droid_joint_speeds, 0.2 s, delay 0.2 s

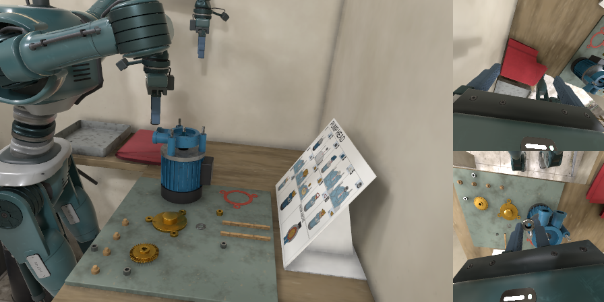R joints 109 29 -97 125 -74 83 84, 313 -65 272, -1 -1 -100, -16 99 -1, 24. L joints -25 129 31 92 125 -89 21, 440 373 396, 0 0 -100, 0 -100 0, 110. Torso joints 468. Base. Camera 394 -969 553, 12 92 -38, 99 -10 8

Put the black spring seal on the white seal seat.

[-0.09, -0.26, -0.02, -0.55, -0.04, 0.04, -0.28, 0.87, 0.00, 0.00, 0.00, 0.00, 0.00, 0.00, 0.00, 0.00, 0.000, 0.000, 0.000, 0.00]
